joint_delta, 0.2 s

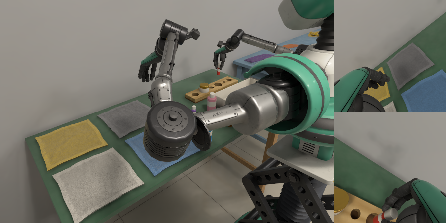R joints 64 41 -47 71 44 -68 28, 669 -313 159, 1 0 -100, 99 -13 1, 10, tips 15 33 124, 24 58 125, 6 58 125, -11 43 56, -22 42 51. L joints 84 84 -55 129 78 -83 44, 427 289 331, 0 0 -100, -100 0 0, 96, tips 15 12 123, 21 -106 124, 4 -106 125, -13 -107 122, -28 -104 102. Torso joints 284. Base. Camera -214 737 694, 68 -51 -53, -62 -79 -4

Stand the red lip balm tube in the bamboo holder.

R513505516430520525443490t502514496i498493497m500493497r500500500l500500500 B500500500
